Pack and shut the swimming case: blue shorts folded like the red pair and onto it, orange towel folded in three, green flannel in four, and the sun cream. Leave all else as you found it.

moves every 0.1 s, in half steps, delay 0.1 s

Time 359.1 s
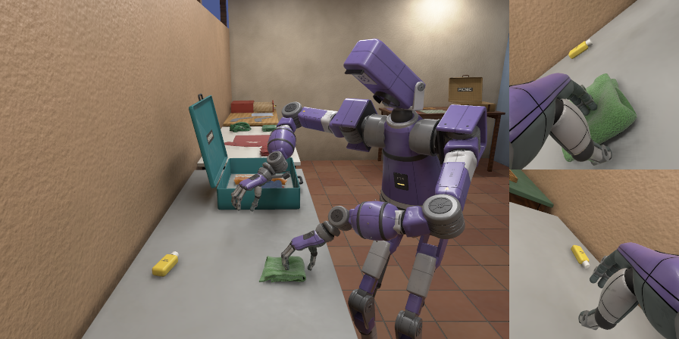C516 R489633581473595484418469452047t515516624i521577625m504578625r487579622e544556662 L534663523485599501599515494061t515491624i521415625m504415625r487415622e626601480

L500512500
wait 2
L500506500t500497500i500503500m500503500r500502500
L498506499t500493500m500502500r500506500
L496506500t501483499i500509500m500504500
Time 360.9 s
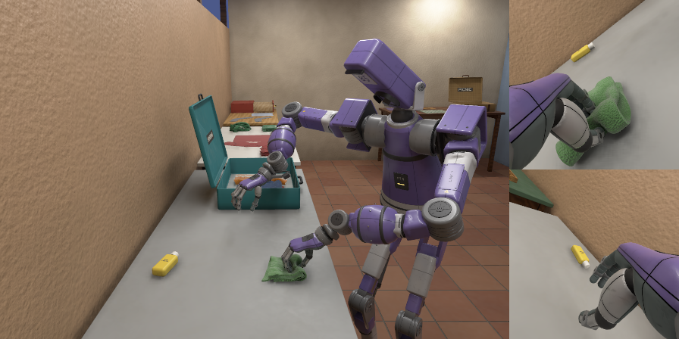C516 R489633581473595484418469452047t515516624i521577625m504578625r487579622e544556662 L532664524479598501598521494015t516464622i521435624m504433624r487434622e627605481

L497508501500498504500t502480492i499515495m500507498r500504500
L497508501500498504500i499516495m500507498
L496510498500500504500t502481492r500504499
L496510498500500504500t502480492m501507498
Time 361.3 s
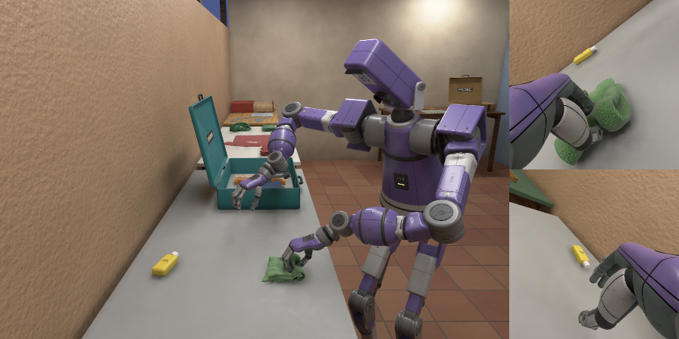C516 R489633581473595484418469452047t515516624i521577625m504578625r487579622e544556662 L531664524476597501597524494009t517460621i521436625m504436624r487436622e629607482

L496508498500500504500t502480491i500517494m501507498r500504499
L496508498500500504500t502479491m501508498
L499510497501500507500i499518494
L499510497501500507500
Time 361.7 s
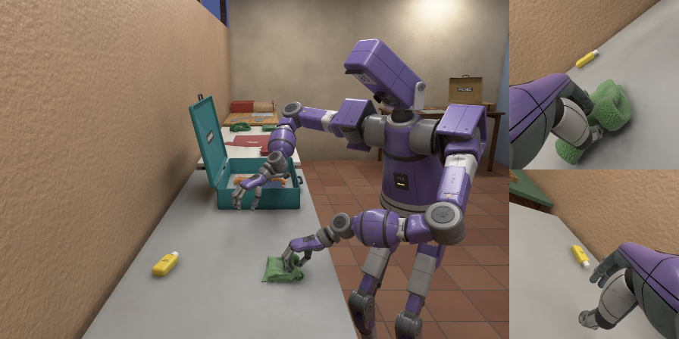C516 R489633581473595484418469452047t515516624i521577625m504578625r487579622e544556662 L530664524471596502595529494008t517460621i521436625m504437624r487439622e630608483

L498510499501498507500m500508497r500503500
Lt502479491i500519494
L499508497m500508497
Lt502478490m500509497
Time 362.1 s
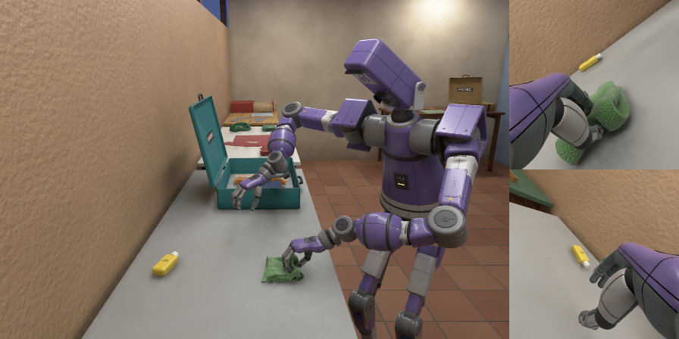C516 R489633581473595484418469452047t515516624i521577625m504578625r487579622e544556662 L530664524466594502594534495008t517460622i521436625m504438625r487440622e632611484

Li499519493r500503499
Lt501477490
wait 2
L498500499i499520492m500509496r501503499
L498492499
L496488500t501477489
L496482500m501510496r500503500e491484491
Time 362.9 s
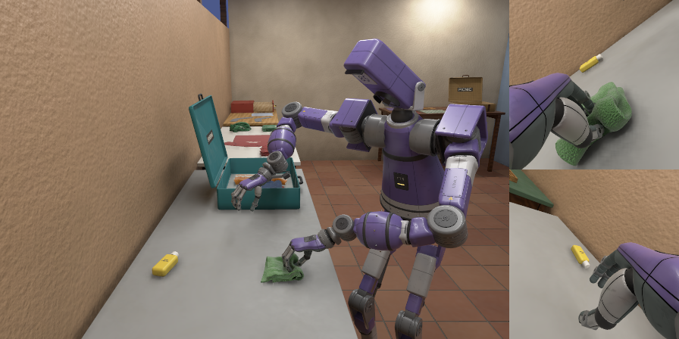C516 R489633581473595484418469452047t515516624i521577625m504578625r487579622e544556662 L530663524466594502594534495007t517459622i522437626m503438625r487442622e632611483

L497478501
L497478501
L491472500499500497500
L487468500500498496500
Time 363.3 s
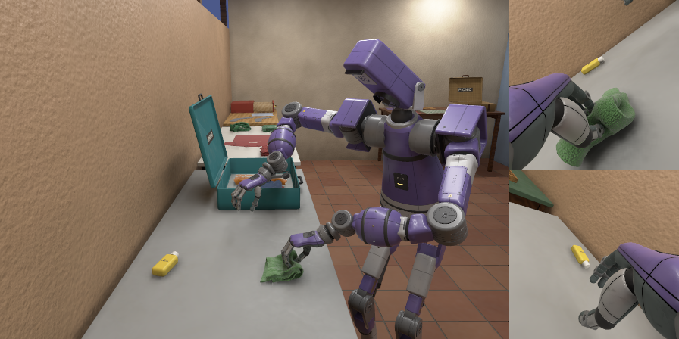C516 R489633581473595484418469452047t515516624i521577625m504578625r487579622e544556662 L529659524466594502594534495006t518459622i523437626m504439625r487443623e631608482

L484466501500498496500
L485468499500498496500
L486466497500498496500
L487466498500498496500
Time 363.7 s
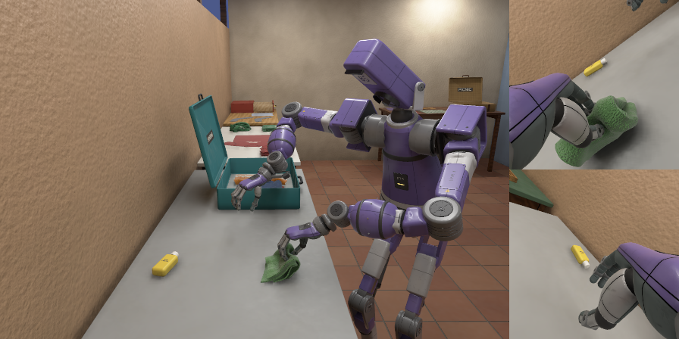C516 R489633581473595484418469452047t515516624i521577625m504578625r487579622e544556662 L526652524470595501595530496006t517460622i523438626m504439625r487443623e626603481

L491466500500498496500
L494464499500496496500t501476489e483472494
L498458499500490496500e485472495
L504450497500484496500
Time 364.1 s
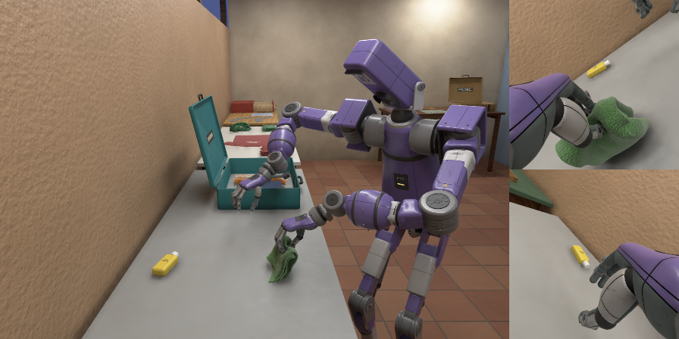C516 R489633581473595484418469452047t515516624i521577625m504578625r487579622e544556662 L524645524473596501596527498006t517460622i523438626m504439625r487443623e623597480

L508446497501482494500i497520493
L510446494499482493500
L511446492499482493500r500503499
L513446491501480494500t503475488m500510496
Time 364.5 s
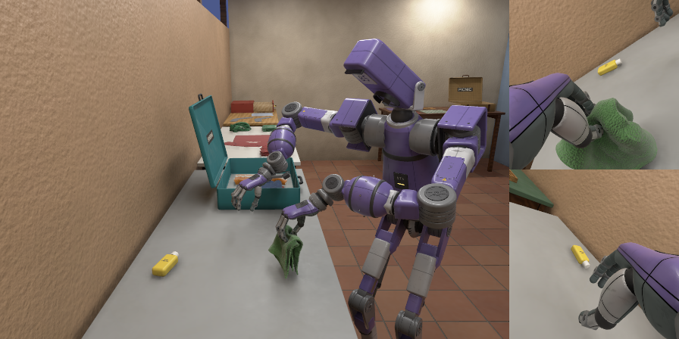C516 R489633581473595484418469452047t515516624i521577625m504578625r487579622e544556662 L526634523477597498597523510006t516460623i520438626m504439625r487443623e620593479

L517446493502478496500i500520492e488472496
L520444492500474500500
L523442489498470499500
L526448488498472499500
